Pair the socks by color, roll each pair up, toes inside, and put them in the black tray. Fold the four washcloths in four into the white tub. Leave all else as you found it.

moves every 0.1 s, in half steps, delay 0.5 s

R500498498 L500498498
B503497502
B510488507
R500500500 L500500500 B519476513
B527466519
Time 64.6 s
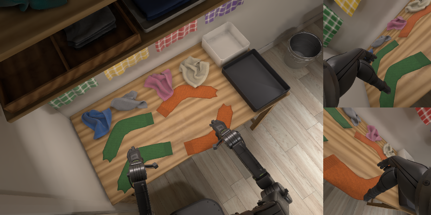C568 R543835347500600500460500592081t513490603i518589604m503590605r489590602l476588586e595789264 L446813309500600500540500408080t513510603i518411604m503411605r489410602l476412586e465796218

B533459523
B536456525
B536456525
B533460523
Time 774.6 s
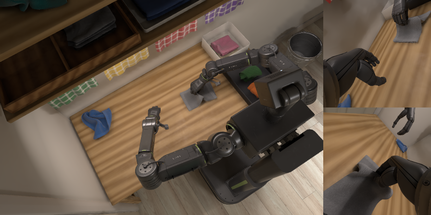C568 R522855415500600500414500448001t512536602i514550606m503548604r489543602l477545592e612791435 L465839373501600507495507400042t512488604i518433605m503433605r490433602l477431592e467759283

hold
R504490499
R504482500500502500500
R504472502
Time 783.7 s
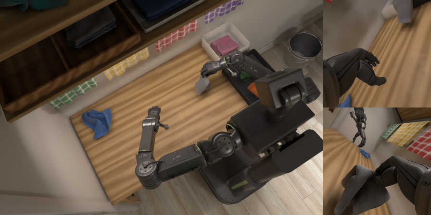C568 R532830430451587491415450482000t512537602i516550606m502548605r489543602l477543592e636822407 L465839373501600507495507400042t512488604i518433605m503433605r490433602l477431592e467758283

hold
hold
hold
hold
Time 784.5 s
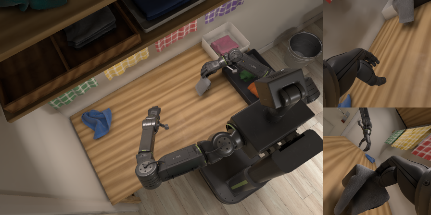C568 R533831429453586483419450471000t513537602i516551606m502548605r489543602l477543592e634821409 L465839373501600507495507400042t512488604i518433605m503433605r490433602l477431592e467758283

R506500501500500500500e544408586
Re532404581
Re519402573
Re508406564
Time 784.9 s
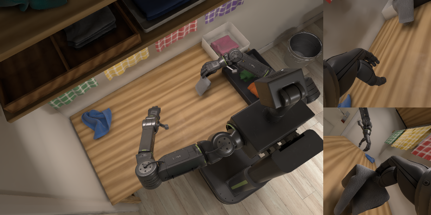C568 R532830429453586483419450471000t513537602i516551606m502548605r489543602l477543592e635820411 L465839373501600507495507400042t512488604i518433605m503433605r490433602l477431592e467758283

Re499410554
Re492418545
Re487424539
Re482432532
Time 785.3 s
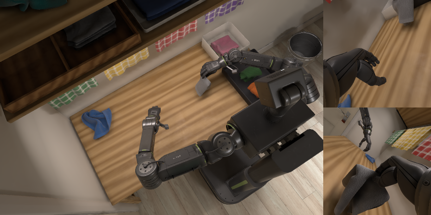C568 R532830429453587483419450470000t513537602i516551606m502548605r489543602l477543592e642805426 L465839373501600507495507400042t512488604i518433605m503433605r490433602l477431592e467758283

Re481438526
Re479444522
Re480450518
Re478454515
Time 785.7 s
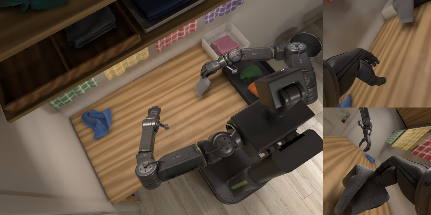C568 R532830429453586483419450471000t513537602i516551606m502548605r489543602l477543592e643789436 L465839373501600507495507400042t512488604i518433605m503433605r490433602l477431592e467758283

Re478456513
hold
hold
hold
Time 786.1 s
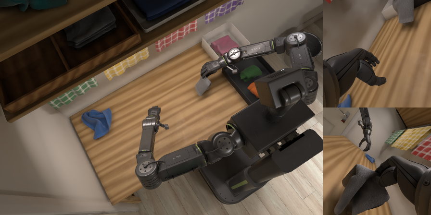C568 R533830429453586483419450471000t513537602i516551606m502548605r489543602l477543592e640778441 L465839373501600507495507400042t512488604i518433605m503433605r490433602l477431592e467758283

hold
hold
hold
hold
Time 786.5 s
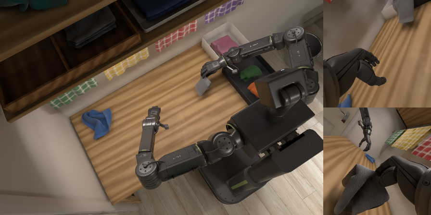C568 R533831429453587483419450471000t513537602i516550606m502548605r489543602l477543592e637771443 L465839373501600507495507400042t512488604i518433605m503433605r490433602l477431592e467758283

hold
R502500502500506500500
R501500504500512498500
R501498508500518498500
R499496512500524498500
R500494516500526500500
R502494518500528500500
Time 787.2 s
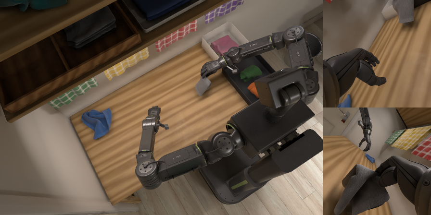C568 R533830429453587483419450471000t513537602i516550606m502548605r489543602l477543592e637770443 L465839373501600507495507400042t512488604i518433605m503433605r490433602l477431592e467758283

R504492519500528500500
R504492519500528498500
R505492521500530498500
R507490521500530498500
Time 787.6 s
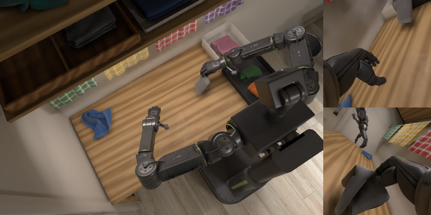C568 R532831431452587489415451480000t513537602i516550606m502548605r489543602l477543592e638771443 L465839373501600507495507400042t512488604i518433605m503433605r490433602l477431592e467758283

R507490521500528500500
R509488521500528500500
R509488523500528500500
R509488523500528498500
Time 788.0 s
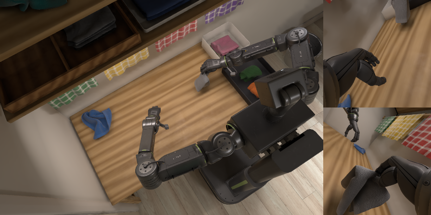C568 R532829435452588497413452495000t512537602i516550606m502548605r489543602l477543592e641772442 L465839373501600507495507400042t512488604i518433605m503433605r490433602l477431592e467758283

R509488525500528498500
R509486525500528498500
R511486526499528496500
R513482526497526492500
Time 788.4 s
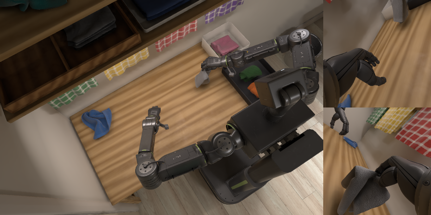C568 R533828438452588504413452508000t512537602i516550606m502548605r489543602l477543592e644774441 L465839373501600507495507400042t512488604i518433605m503433605r490433602l477431592e467758283

R513476528494524487500
R514470530494524485500
R516466532492524485500
R520462535492522485500i500479491
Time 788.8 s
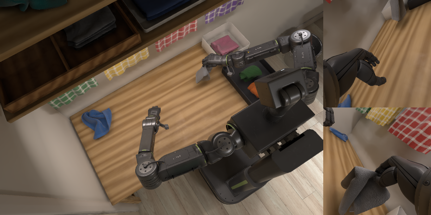C568 R534826444455588513415453525000t511537602i516550606m502549605r489543602l477543592e645775441 L465839373501600507495507400042t512488604i518433605m503433605r490433602l477431592e467758283

R522460537492522485500
R526462537492522485500
R527464540492524485500t504526485m501490496r501499500
R529468542492524485500
